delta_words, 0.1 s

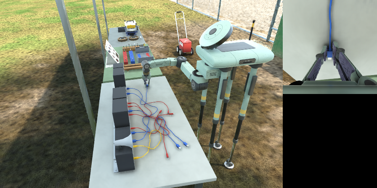R -8 964 1704, 1 99 15, -100 0 7, 15. Base. Camera 1808, -4 53 85, 100 7 0

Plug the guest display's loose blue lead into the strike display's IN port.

R left 13 up 34 near 1 ccw 8 close 15
